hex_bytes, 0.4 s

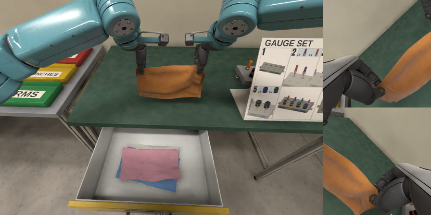R 126 270 405, 0 100 0, -1 0 100, 1, tips 16 42 122, 20 57 125, 4 57 125. L -66 270 402, 0 100 0, 1 0 -100, 0, tips 15 -41 123, 19 -56 125, 5 -55 124. Base. Head 0 49. Camera 1310, 0 75 66, 100 0 0

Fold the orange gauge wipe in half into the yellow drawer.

8008008007F88017FDFFF800800800800800800800800800800800800800800800FFF8008008008008008008008008003F4784799800800
